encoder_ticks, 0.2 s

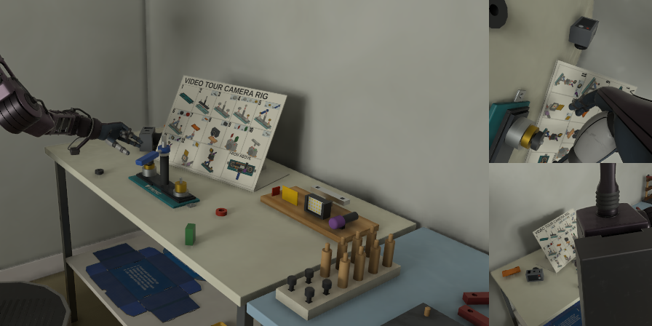R joints 34 22 -88 91 -39 -52 21, 487 20 99, 84 -30 -46, 34 94 0, 81, tips 12 -8 104, 20 86 105, 5 86 105, -8 34 55, -18 33 50. Torso joints 763. Base. Camera 595 -1591 636, 14 93 -34, 99 -14 3
2433,2301,1051,3082,1607,1454,2290,81,12,-8,104,20,86,105,5,86,105,-8,34,55,-18,33,50,763,0,0,2048

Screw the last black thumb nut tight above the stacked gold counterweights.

2450,2320,1054,3139,1755,1465,2247,71,12,-1,105,20,82,106,5,83,105,-8,33,55,-17,33,49,763,0,0,2048
